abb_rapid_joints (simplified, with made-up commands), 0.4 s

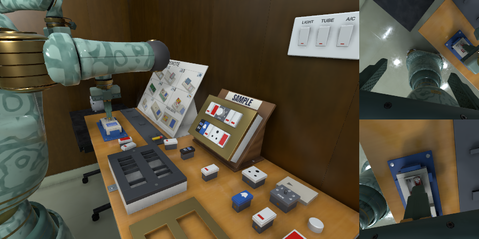R joints 103 20 -99 110 116 -98 60, 434 -38 54, 1 0 -100, 86 -51 1, 0. L joints 146 40 -106 118 158 -106 106, 400 153 278, 0 0 -100, 0 -100 0, 110. Torso joints 234. Base. Camera -83 -686 350, 80 46 -38, 50 -87 0
T_ROB_R: MoveAbsJ [102.7,20.2,-99.0,109.7,116.1,-97.7,59.9], v10, fine, tool0;
T_ROB_R: g_MoveTo 0.0;
T_ROB_L: MoveAbsJ [146.3,40.0,-105.8,118.1,158.4,-105.8,106.0], v10, fine, tool0;
T_ROB_L: g_MoveTo 110.0;
Set_torso [233.7];
Set_base [0.0,0.0,0.0];

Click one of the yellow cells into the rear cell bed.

T_ROB_R: MoveAbsJ [101.2,20.3,-99.5,109.3,114.3,-97.0,59.5], v30, fine, tool0;
T_ROB_R: g_MoveTo 0.4;
T_ROB_L: MoveAbsJ [146.2,40.0,-105.8,118.0,158.4,-105.8,105.9], v10, fine, tool0;
Set_base [0.0,-0.1,0.0];
